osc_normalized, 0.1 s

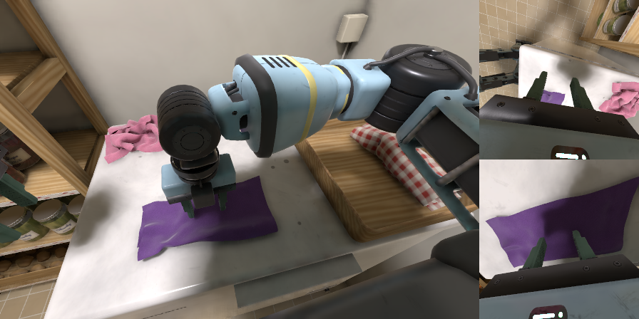R 414 -7 37, -1 2 -100, 0 -100 -2, 52. L 419 256 130, 0 0 -100, 100 0 0, 46. Base. Camera 211 -21 392, 65 -18 -74, -26 -96 0

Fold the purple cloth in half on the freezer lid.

[0.001, 0.002, -0.028, 0.000, 0.000, 0.000, 0.05, 0.000, 0.000, 0.000, 0.000, 0.000, 0.000, 0.16, 0.000, 0.000, 0.000]
